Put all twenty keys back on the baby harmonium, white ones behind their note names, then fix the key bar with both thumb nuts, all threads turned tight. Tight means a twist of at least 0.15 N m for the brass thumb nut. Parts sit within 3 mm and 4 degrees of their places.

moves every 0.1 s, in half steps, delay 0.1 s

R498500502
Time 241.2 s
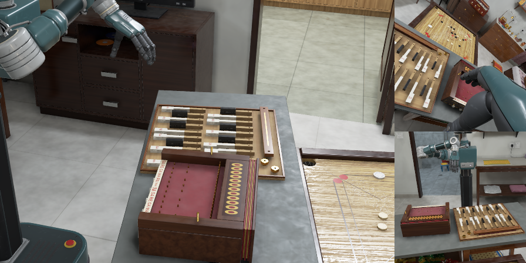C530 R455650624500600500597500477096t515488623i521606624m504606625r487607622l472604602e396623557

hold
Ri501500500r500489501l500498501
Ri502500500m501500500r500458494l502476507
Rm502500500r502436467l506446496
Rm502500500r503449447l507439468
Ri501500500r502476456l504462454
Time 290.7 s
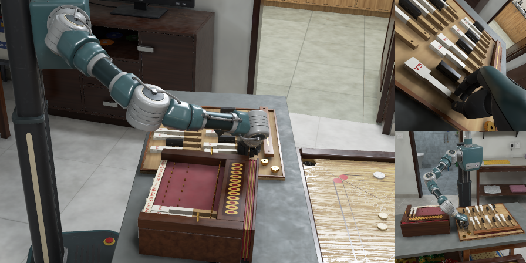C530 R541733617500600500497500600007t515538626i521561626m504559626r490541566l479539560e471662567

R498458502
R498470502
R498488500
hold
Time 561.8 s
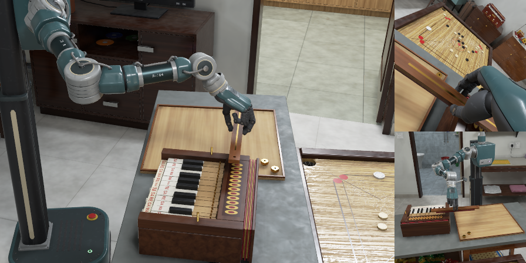C530 R531696602502600501600498494025t516531626i521571627m503570628r490541566l479539560e424652586

R452496405
R449496403498502498500
R449496403
R450498405
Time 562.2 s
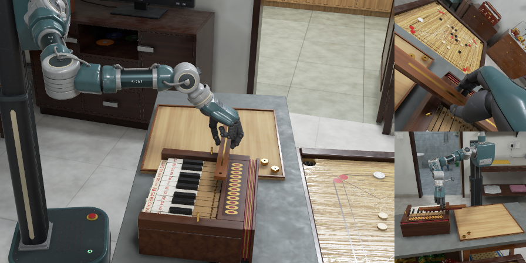C530 R521696581504600500600496493025t516531626i521571627m503570628r490541566l479539560e412645580

R454502410
R458504418
R464506431
R470508444500502498500
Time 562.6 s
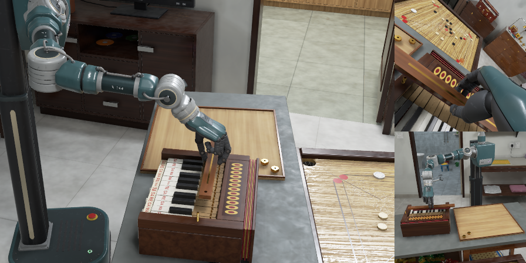C530 R513697563504600500600496493025t516531626i521571627m503570628r490541566l479539560e406640578

R477508461
R481504473
R490502488498500500500
hold
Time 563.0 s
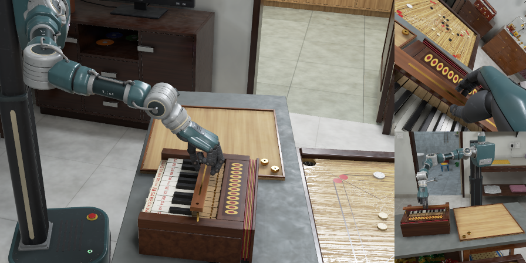C530 R510699556504600500600496492025t516531626i521571627m503570628r490541566l479539560e404639577

hold
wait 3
R497496505
hold
hold
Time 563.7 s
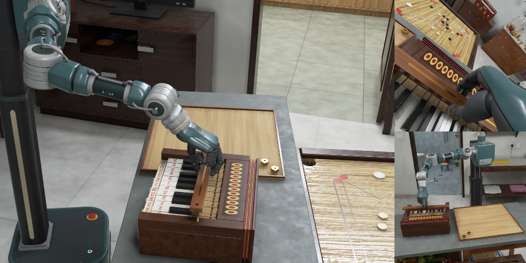C530 R510699556504600500600496492025t516531626i521571627m503570628r490541566l479539560e404639577

R498498502
hold
R496498503
R494498501500500498500
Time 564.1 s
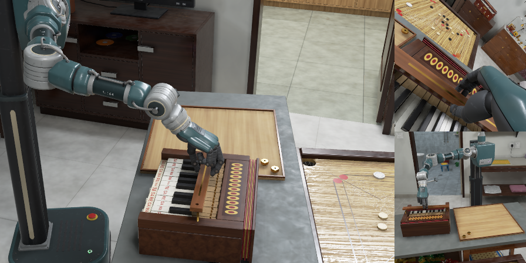C530 R510699556504600500600496492025t516531626i521571627m503570628r490541566l479539560e404639577

R492500501
R494502503498500498500
R497502505
R499502504498502500500
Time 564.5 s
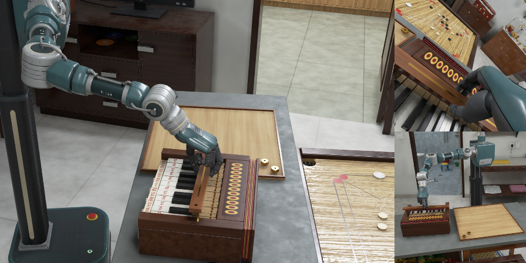C530 R509700556505600499600495492025t516531626i521571627m503570628r490541566l479539560e403638577

R499502504
R501504506
R499504506
R498504502
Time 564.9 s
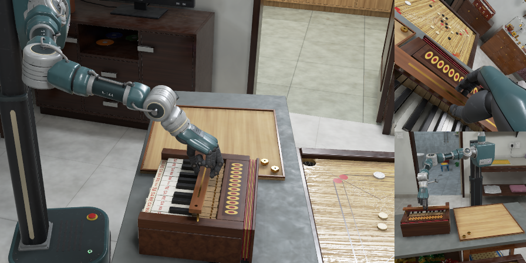C530 R510701556505600498600495491025t516531626i521571627m503570628r490541566l479539560e404639577

R496506501502500500500
R496506501504500499500
R496504503504500497500
R500502502
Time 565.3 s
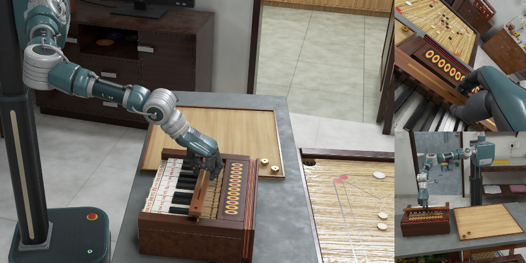C530 R509703556506600500599495491025t516531626i521571627m503570628r490541566l479539560e404639577

R500500502500498500500
R502498502500496500500
R502498502500496500500
R502500502500496500500
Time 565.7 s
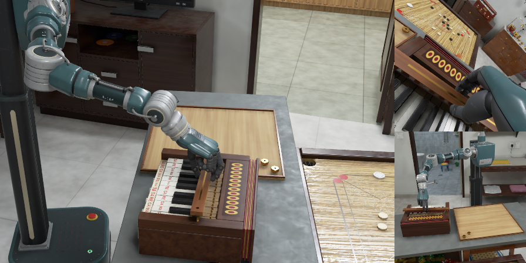C530 R510703556506600501600495494025t516531626i521571627m503570628r490541566l479539560e405641578

R500500502
R498500502
R497502505500502500500
R495502505
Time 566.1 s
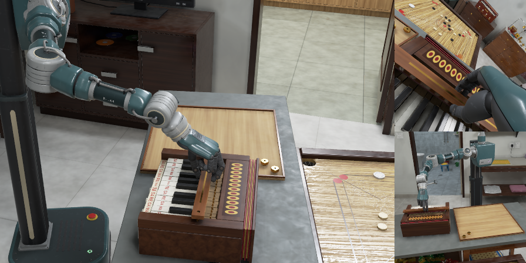C530 R510704556505600501600495494025t516531626i521571627m503570628r490541566l479539560e405641578

hold
R496498503
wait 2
R496502503
R496508503
